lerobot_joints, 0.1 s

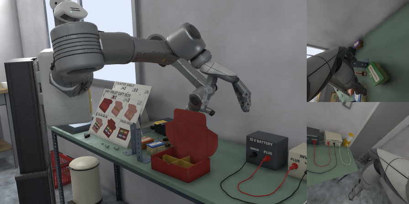R joints -41 105 46 133 70 -68 71, 495 -472 381, 0 0 -100, 94 -34 0, 104, tips 9 -10 133, 25 112 135, 7 113 135, -11 113 131. L joints 99 20 -127 66 -77 86 -69, 600 142 121, -40 21 -89, -45 -89 0, 66, tips 9 5 134, 16 -107 136, 6 -47 80, -11 -44 71. Torso joints 784. Base. Camera 61 -1326 613, 24 95 -22, 96 -26 -5
{"right_j1.pos": -41.4, "right_j2.pos": 105.1, "right_j3.pos": 46.0, "right_j4.pos": 133.2, "right_j5.pos": 69.6, "right_j6.pos": -67.5, "right_j7.pos": 71.1, "right_grip.pos": 100, "right_thumb_x.pos": 8.8, "right_thumb_y.pos": -10.0, "right_thumb_z.pos": 133.1, "right_index_x.pos": 24.9, "right_index_y.pos": 112.3, "right_index_z.pos": 134.9, "right_middle_x.pos": 6.5, "right_middle_y.pos": 112.7, "right_middle_z.pos": 135.3, "right_ring_x.pos": -11.4, "right_ring_y.pos": 113.1, "right_ring_z.pos": 131.3, "left_j1.pos": 99.5, "left_j2.pos": 19.6, "left_j3.pos": -126.8, "left_j4.pos": 66.1, "left_j5.pos": -77.5, "left_j6.pos": 86.5, "left_j7.pos": -68.8, "left_grip.pos": 64, "left_thumb_x.pos": 9.5, "left_thumb_y.pos": 5.1, "left_thumb_z.pos": 133.9, "left_index_x.pos": 16.1, "left_index_y.pos": -107.5, "left_index_z.pos": 135.5, "left_middle_x.pos": 6.4, "left_middle_y.pos": -47.0, "left_middle_z.pos": 80.4, "left_ring_x.pos": -11.0, "left_ring_y.pos": -43.8, "left_ring_z.pos": 71.4, "t1.pos": 783.8, "forward.pos": 0.0, "left.pos": 0.0, "turn_left.pos": 0.0}

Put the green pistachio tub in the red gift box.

{"right_j1.pos": -41.4, "right_j2.pos": 105.2, "right_j3.pos": 46.0, "right_j4.pos": 133.2, "right_j5.pos": 69.6, "right_j6.pos": -67.5, "right_j7.pos": 71.1, "right_grip.pos": 100, "right_thumb_x.pos": 8.8, "right_thumb_y.pos": -9.9, "right_thumb_z.pos": 133.1, "right_index_x.pos": 24.9, "right_index_y.pos": 112.2, "right_index_z.pos": 134.9, "right_middle_x.pos": 6.5, "right_middle_y.pos": 112.7, "right_middle_z.pos": 135.4, "right_ring_x.pos": -11.4, "right_ring_y.pos": 113.0, "right_ring_z.pos": 131.4, "left_j1.pos": 99.0, "left_j2.pos": 19.4, "left_j3.pos": -126.8, "left_j4.pos": 65.6, "left_j5.pos": -77.6, "left_j6.pos": 86.3, "left_j7.pos": -68.8, "left_grip.pos": 64, "left_thumb_x.pos": 9.3, "left_thumb_y.pos": 5.2, "left_thumb_z.pos": 133.8, "left_index_x.pos": 16.1, "left_index_y.pos": -107.6, "left_index_z.pos": 135.5, "left_middle_x.pos": 6.4, "left_middle_y.pos": -47.0, "left_middle_z.pos": 80.5, "left_ring_x.pos": -10.9, "left_ring_y.pos": -44.0, "left_ring_z.pos": 71.5, "t1.pos": 783.7, "forward.pos": 0.0, "left.pos": 0.0, "turn_left.pos": 0.0}
